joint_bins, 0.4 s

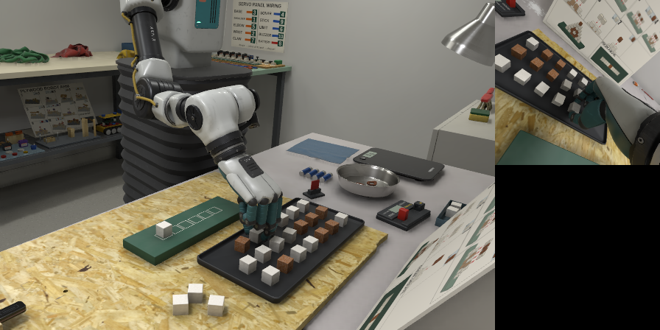R joints 36 14 73 20 -69 -13, 626 -322 36, 0 -1 -100, 99 15 0, 8, tips 15 30 124, 16 63 126, 6 43 74, -10 40 66, -21 39 60. Torso joints 297. Base. Camera 1059 -803 399, -65 67 -35, 70 71 6

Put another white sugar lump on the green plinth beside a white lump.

117 150 168 147 101 139 0 128 135 126 129 120 126 128 128 124 128 128 125 129 129 125 128 128 128 128
